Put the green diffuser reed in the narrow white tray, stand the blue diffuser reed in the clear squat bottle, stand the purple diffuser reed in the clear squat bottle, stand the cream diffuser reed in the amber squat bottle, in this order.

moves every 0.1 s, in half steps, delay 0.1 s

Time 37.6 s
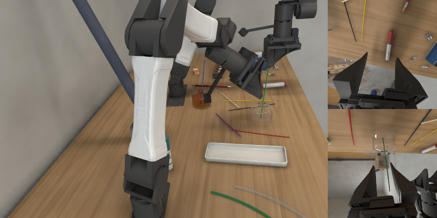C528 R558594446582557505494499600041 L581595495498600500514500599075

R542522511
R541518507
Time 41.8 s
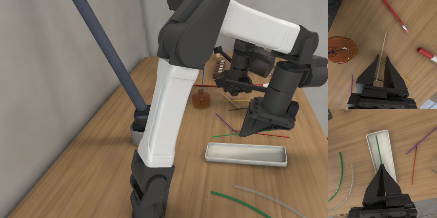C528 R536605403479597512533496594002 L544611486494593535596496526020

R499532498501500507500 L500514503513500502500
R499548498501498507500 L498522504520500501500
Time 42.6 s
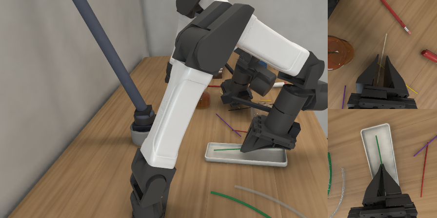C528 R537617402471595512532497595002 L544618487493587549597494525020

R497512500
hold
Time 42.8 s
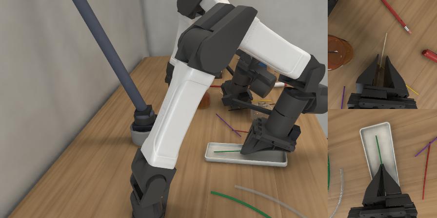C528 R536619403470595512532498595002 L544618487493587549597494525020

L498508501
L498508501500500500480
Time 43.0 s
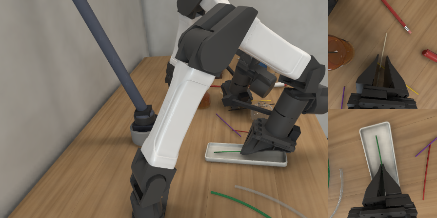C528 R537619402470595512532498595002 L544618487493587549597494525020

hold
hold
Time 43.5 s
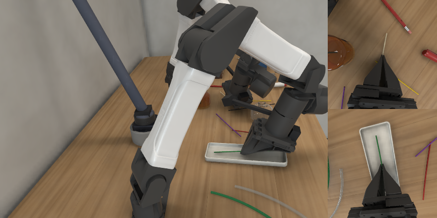C528 R537619402470595512532498595002 L544618487493587549597494525002

R499504498501500502520
hold
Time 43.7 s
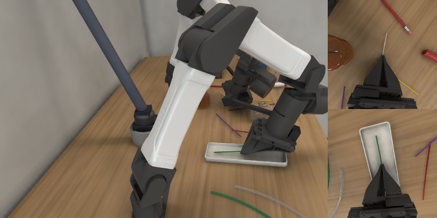C528 R537619402470595512532498595003 L544618487493587549597494525002

hold
hold
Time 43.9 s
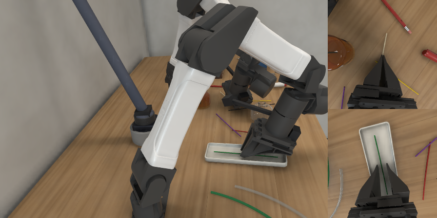C528 R537619402470595513532498595022 L544618487493587549597494525002

hold
hold
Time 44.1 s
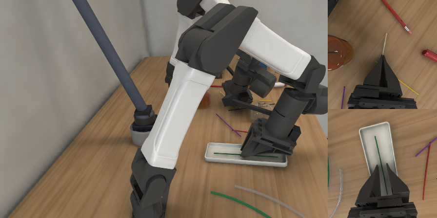C528 R537619402470595512532498595022 L544618487493587549597494525002

hold
hold
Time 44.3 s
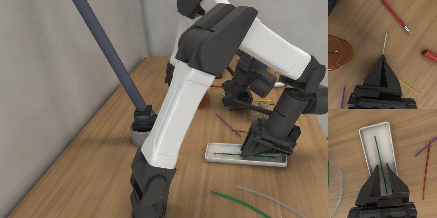C528 R537619402470595512532498595022 L544618487493587549597494525002

R500484500498500494500 L500492500494500500500
R500460503497500484500 L500474497486500496500
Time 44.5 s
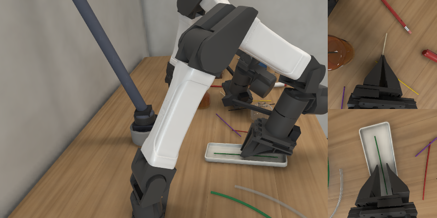C528 R536619403470595512532498595022 L544618487493587549597494525002

R499432511494496468500 L502446496473500494500
R497416530493490458503 L504426502465500490500
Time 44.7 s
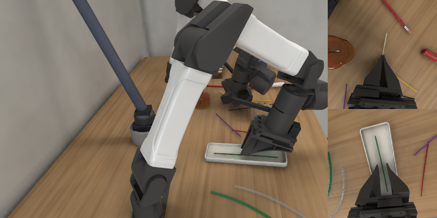C528 R537615403475596511532497595022 L544616486494589545597494525002

R489428563495476454500 L507426520457500490500
R481456591498464454504 L510436539450502491500
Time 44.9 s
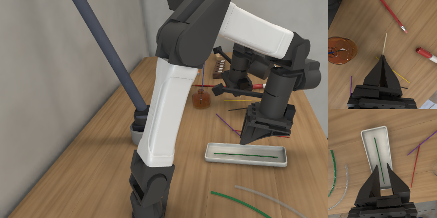C528 R536606407491599508526495597025 L545608487497595532596494526002

R473474609500456455500 L513448558445502492500
R469476614503454455500 L515458563444502490500
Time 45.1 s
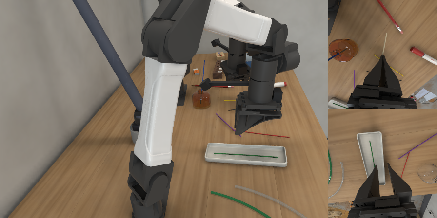C528 R534605417503600506512493599028 L546603492500599516596496527002

R463474617506452455500 L517466568444504490500
R460474619509452455505 L517468568444504490500
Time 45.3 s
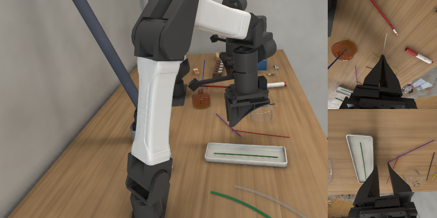C528 R532603424512599508501492600028 L548600496502600504596497527002

R462474621513450457500 L517470565445504492500
R462472621516452457500 L513472558449504494500
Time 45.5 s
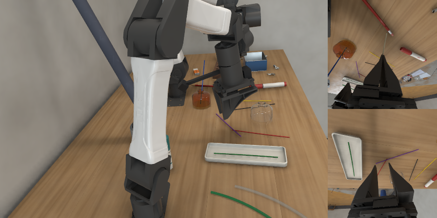C528 R529602434523596512486491599033 L550598502505599487597499526002

R463468622520452459500 L511474546459502493500
R462468623523452459504 L508480533471502494500
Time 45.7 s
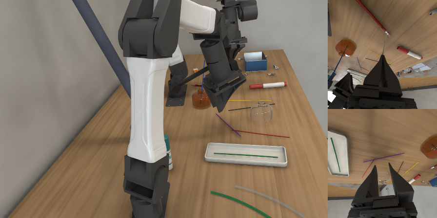C528 R525599447535591523467489594033 L551595508506595470597501525002

R463470622524452461500 L504488517
R462476621525452462500 L502496509492500499500
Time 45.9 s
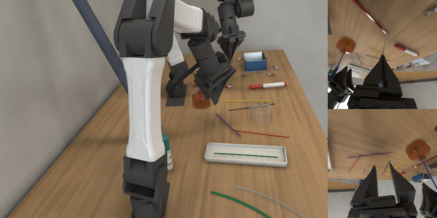C528 R523597454540586531456488589037 L551594509507593465597501524002

R461482614525454468500
R459490602523456472503
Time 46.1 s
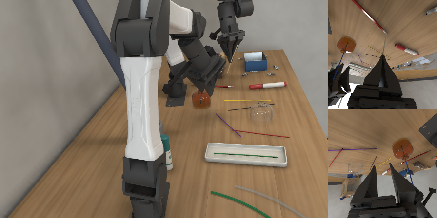C528 R520595465544578544443487581037 L551594510508593463597502524002

R465494578519464479500
R475498556514474485500
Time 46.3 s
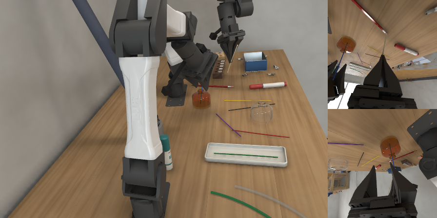C528 R516593474544571555432487572040 L551594510508593463597502524002

R485500532509486492500
hold
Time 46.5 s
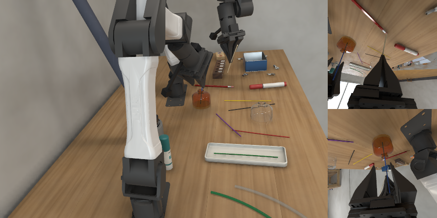C528 R514592478543566561426487566040 L551594510508593463597502524002

hold
R497508503
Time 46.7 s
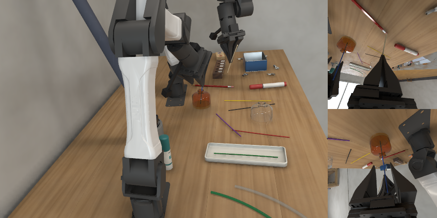C528 R514592479543566562426486566040 L551594510508593463597502524002

hold
R494506502
hold
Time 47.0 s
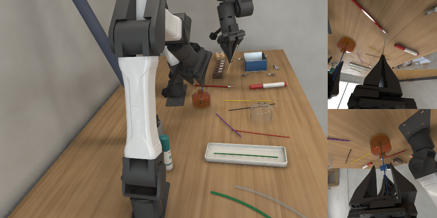C528 R514593479543566562426486566040 L551594510508593463597502524002

hold
R504512510
R510516521501498502500
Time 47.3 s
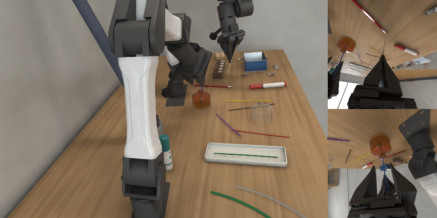C528 R514593479543566562426486566040 L551594510508593463597502524002

R513520531
R522518534
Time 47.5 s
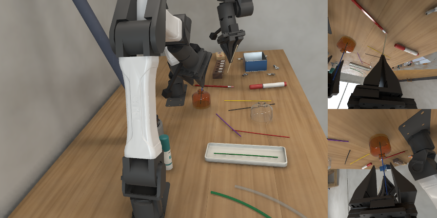C528 R515594480542566562426486565040 L551594510508593463597502524002

R525512532
R522508526
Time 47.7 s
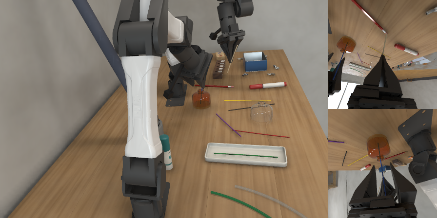C528 R516596483541566562425486565040 L551594510508593463597502524002

R516504518
hold
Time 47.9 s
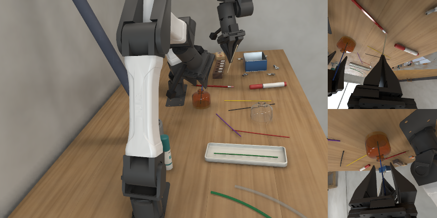C528 R518597485541566562425486565040 L551594510508593463597502524002

hold
hold
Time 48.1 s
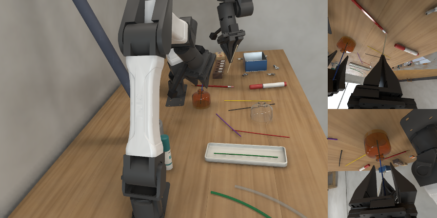C528 R519597486542566563425485565040 L551594510508593463597502524002

R503500503500500500460
hold
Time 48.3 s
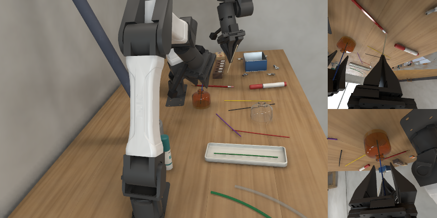C528 R519597486542566563425485565039 L551594510508593463597502524002

hold
hold
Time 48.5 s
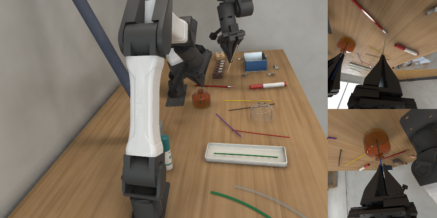C528 R519596486542566563425485565002 L551594510508593463597502524002

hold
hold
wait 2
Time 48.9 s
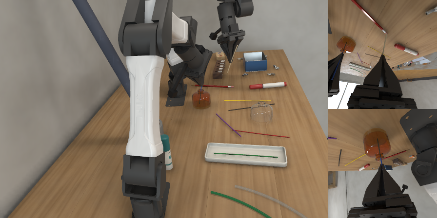C528 R519596486542566563425485565002 L551594510508593463597502524002

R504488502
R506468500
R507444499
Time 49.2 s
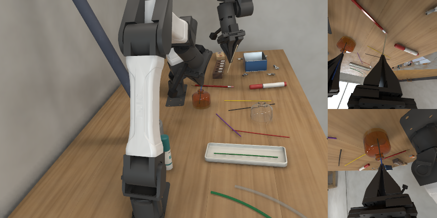C528 R519596486542566563425485565002 L551594510508593463597502525002

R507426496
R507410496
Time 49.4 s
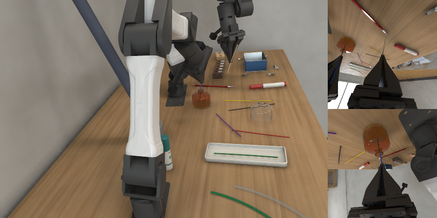C528 R520592486542566562425485565003 L551594510508593463597502525002

R512402495
R529410475505496496500
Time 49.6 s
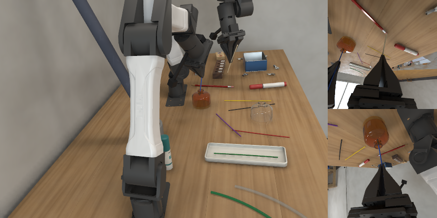C528 R520586486541567562425486565003 L551594510508593463597502525002

R549424450505492493500
R570448426504490489500
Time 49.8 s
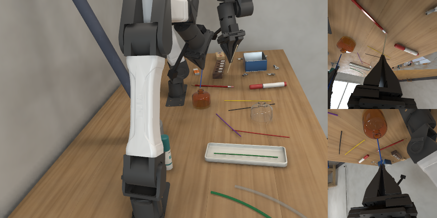C528 R522579485541566563425486565002 L551594510508593463597502524002

R583472407502486487500
R589492399499484487500
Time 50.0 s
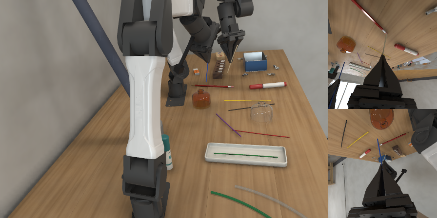C528 R530572478542563566422488562002 L551594510508593463597502525002

R591498397499484487500
R589498399499484487500
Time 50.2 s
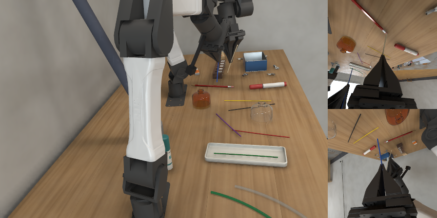C528 R538572469541561567419491558002 L551594510508593463597502525002

R591498400501484486500
R589498404501484486500
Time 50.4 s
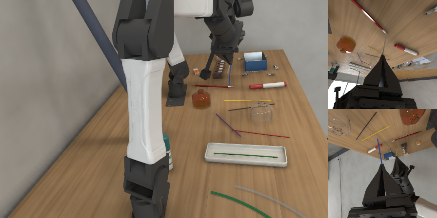C528 R545572460540560569416494554002 L551594510508593463597502524002

R582506415501484489500
R566522445501488492500
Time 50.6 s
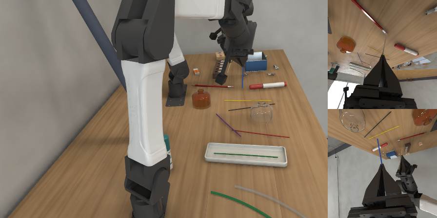C528 R551572454540559571414497551002 L551594510508593463597502525002

R544538475500492497500
R526544496
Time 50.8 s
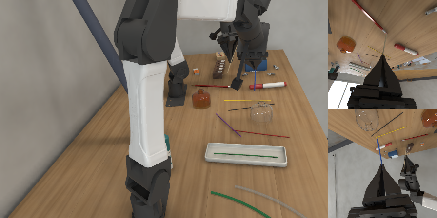C528 R557574448538558572412499547002 L551594510508593463597502525002

R511544504
R505534503
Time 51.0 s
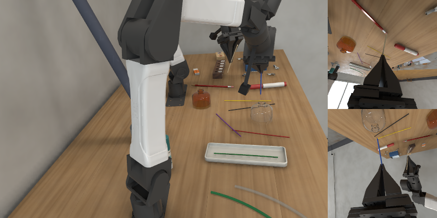C528 R560578448538557573411499546002 L551594510508593463597502524002

R503520500
hold
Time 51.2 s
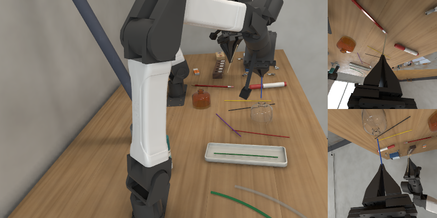C528 R561580448538557573411499546002 L551594510508593463597502525002

hold
hold
R503506500506500498500
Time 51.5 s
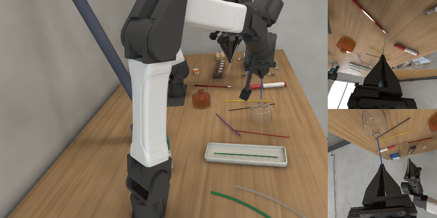C528 R561580448538557573411499547002 L551594510508593463597502525002

R503508500510500496500
R502514499
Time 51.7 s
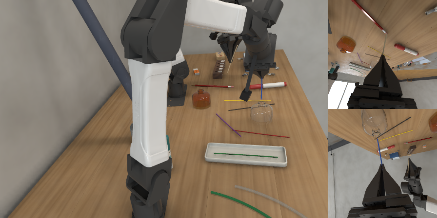C528 R561581448538555574412499547002 L551594510508593463597502525002

R500516500506500498500
R501518502
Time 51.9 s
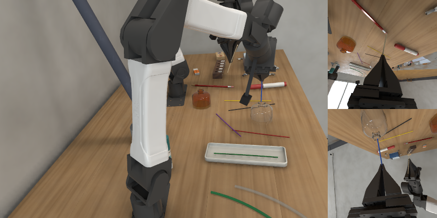C528 R561583448538555574411498546002 L551594510508593463597502525002

R501524502
R500534503
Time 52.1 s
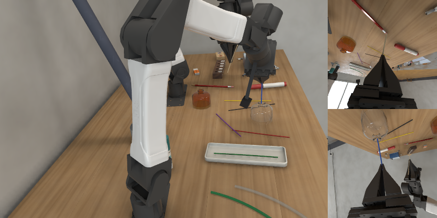C528 R561585448539554575411499546002 L551594510508593463597502525002

R501546502501500502500
R501556502
